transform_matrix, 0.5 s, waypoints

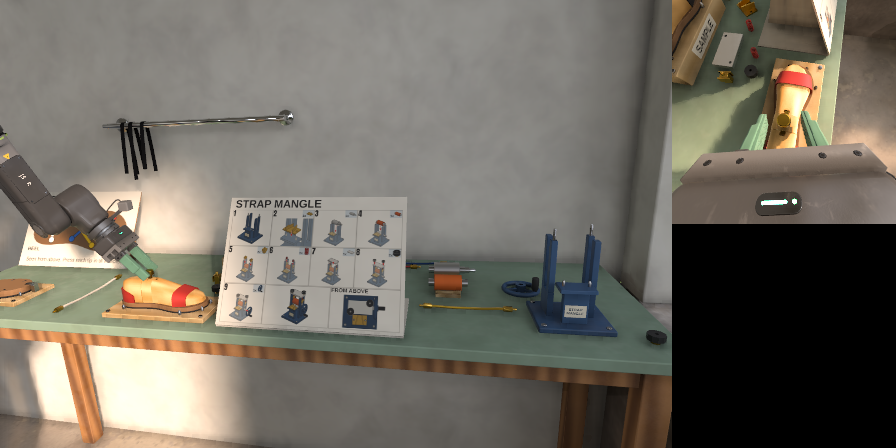R 512 -370 101, 13 -61 -78, -98 -22 0, 48. Base. Camera -409 -1003 458, 95 17 -25, 16 -99 -5
matrix: 0.171 -0.976 0.135 0.512 -0.762 -0.218 -0.610 -0.370 0.625 0.002 -0.781 0.101; gripper: 0.048
base: 0.000 0.000 0.000

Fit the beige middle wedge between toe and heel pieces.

matrix: 0.172 -0.976 0.135 0.508 -0.761 -0.219 -0.611 -0.353 0.625 0.002 -0.780 0.182
